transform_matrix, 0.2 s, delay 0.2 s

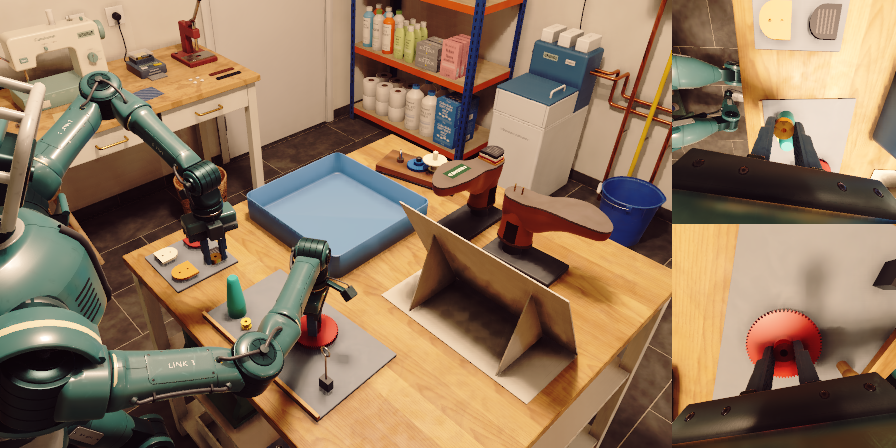R 548 -21 39, 0 0 -100, -65 -76 0, 27. L 397 178 153, 0 0 -100, 100 4 0, 25. Base. Camera 178 -831 985, 37 71 -60, 88 -47 0
right matrix: 0.757 -0.654 -0.003 0.548 -0.654 -0.757 0.001 -0.021 -0.003 0.001 -1.000 0.039; gripper: 0.027
left matrix: -0.042 0.999 -0.001 0.397 0.999 0.042 -0.001 0.178 -0.001 -0.001 -1.000 0.153; gripper: 0.025
base: 0.000 0.000 0.000

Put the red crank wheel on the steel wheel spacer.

right matrix: 0.684 -0.730 -0.001 0.562 -0.730 -0.684 0.002 -0.011 -0.003 -0.001 -1.000 0.118; gripper: 0.000
left matrix: -0.042 0.999 -0.001 0.397 0.999 0.042 -0.001 0.178 -0.001 -0.001 -1.000 0.154; gripper: 0.000
